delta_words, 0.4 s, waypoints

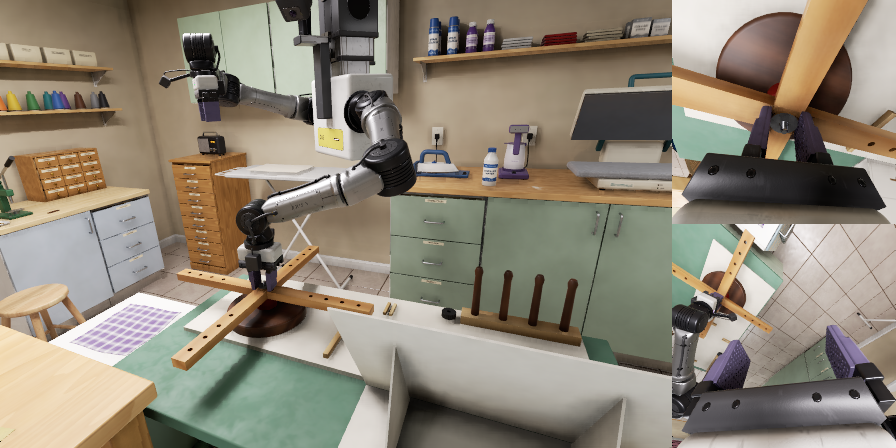R -357 23 1034, 0 100 0, -45 0 89, 94. L -197 418 779, 0 100 0, 97 0 -25, 31. Base. Camera 520, -1 33 94, 100 4 0

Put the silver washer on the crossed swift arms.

R right 0 L near 1 tipaway 0 open 17 B500500500
